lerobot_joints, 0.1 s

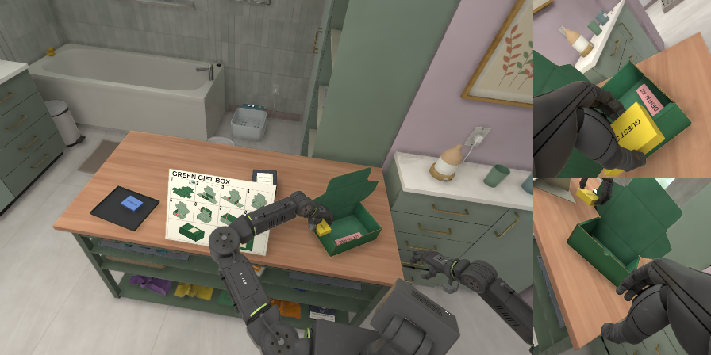R joints 100 84 -81 132 92 -59 16, 428 -236 174, 12 8 -99, 80 58 15, 40, tips 13 13 104, 18 66 106, 3 66 105, -10 66 102, -23 68 92. L joints 100 47 -93 98 103 -49 -8, 556 100 148, 7 -11 -99, -54 83 -13, 45, tips 13 -6 105, 18 -64 105, 4 -64 105, -11 -65 102, -23 -60 92. Torso joints 610. Base. Camera -179 261 1074, 71 7 -70, 18 -98 8
{"right_j1.pos": 99.6, "right_j2.pos": 84.2, "right_j3.pos": -81.3, "right_j4.pos": 132.0, "right_j5.pos": 91.6, "right_j6.pos": -58.5, "right_j7.pos": 15.5, "right_grip.pos": 50, "right_thumb_x.pos": 13.0, "right_thumb_y.pos": 13.0, "right_thumb_z.pos": 104.5, "right_index_x.pos": 17.9, "right_index_y.pos": 66.1, "right_index_z.pos": 105.9, "right_middle_x.pos": 3.0, "right_middle_y.pos": 66.0, "right_middle_z.pos": 104.8, "right_ring_x.pos": -10.0, "right_ring_y.pos": 65.7, "right_ring_z.pos": 102.2, "right_little_x.pos": -22.7, "right_little_y.pos": 67.7, "right_little_z.pos": 92.0, "left_j1.pos": 99.9, "left_j2.pos": 47.3, "left_j3.pos": -92.5, "left_j4.pos": 98.5, "left_j5.pos": 103.1, "left_j6.pos": -49.4, "left_j7.pos": -7.7, "left_grip.pos": 56, "left_thumb_x.pos": 12.6, "left_thumb_y.pos": -6.2, "left_thumb_z.pos": 104.6, "left_index_x.pos": 17.6, "left_index_y.pos": -64.1, "left_index_z.pos": 105.2, "left_middle_x.pos": 3.9, "left_middle_y.pos": -64.5, "left_middle_z.pos": 105.2, "left_ring_x.pos": -10.7, "left_ring_y.pos": -64.7, "left_ring_z.pos": 102.3, "left_little_x.pos": -22.7, "left_little_y.pos": -60.5, "left_little_z.pos": 91.9, "t1.pos": 609.6, "forward.pos": 0.0, "left.pos": 0.0, "turn_left.pos": 0.0}

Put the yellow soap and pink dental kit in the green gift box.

{"right_j1.pos": 99.6, "right_j2.pos": 84.0, "right_j3.pos": -81.3, "right_j4.pos": 131.8, "right_j5.pos": 91.9, "right_j6.pos": -59.0, "right_j7.pos": 15.5, "right_grip.pos": 50, "right_thumb_x.pos": 12.9, "right_thumb_y.pos": 13.3, "right_thumb_z.pos": 104.5, "right_index_x.pos": 17.9, "right_index_y.pos": 66.2, "right_index_z.pos": 105.9, "right_middle_x.pos": 3.0, "right_middle_y.pos": 66.1, "right_middle_z.pos": 104.8, "right_ring_x.pos": -10.0, "right_ring_y.pos": 65.0, "right_ring_z.pos": 102.2, "right_little_x.pos": -22.7, "right_little_y.pos": 67.9, "right_little_z.pos": 92.0, "left_j1.pos": 97.4, "left_j2.pos": 37.0, "left_j3.pos": -91.7, "left_j4.pos": 85.8, "left_j5.pos": 102.8, "left_j6.pos": -48.5, "left_j7.pos": -10.1, "left_grip.pos": 38, "left_thumb_x.pos": 12.4, "left_thumb_y.pos": -21.2, "left_thumb_z.pos": 103.7, "left_index_x.pos": 18.1, "left_index_y.pos": -56.1, "left_index_z.pos": 103.7, "left_middle_x.pos": 4.0, "left_middle_y.pos": -60.3, "left_middle_z.pos": 104.2, "left_ring_x.pos": -10.7, "left_ring_y.pos": -62.8, "left_ring_z.pos": 102.2, "left_little_x.pos": -22.7, "left_little_y.pos": -60.3, "left_little_z.pos": 91.8, "t1.pos": 609.6, "forward.pos": 0.3, "left.pos": -0.2, "turn_left.pos": 0.0}
